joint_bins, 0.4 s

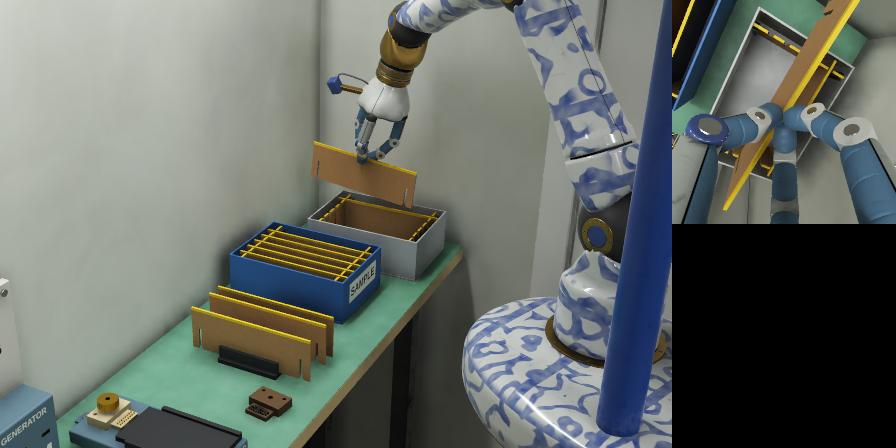R joints 3 28 -12 91 20 49 44, 609 -69 193, 27 11 -96, 37 -93 0, 0, tips 0 -10 146, 6 5 146, -6 4 146. Torso joints 518. Base. Camera -520 1029 808, 67 -61 -43, -67 -74 2

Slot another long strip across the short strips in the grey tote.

136 133 129 120 131 131 120 0 128 128 128 128 128 128 128 128 128 128 128 128 128
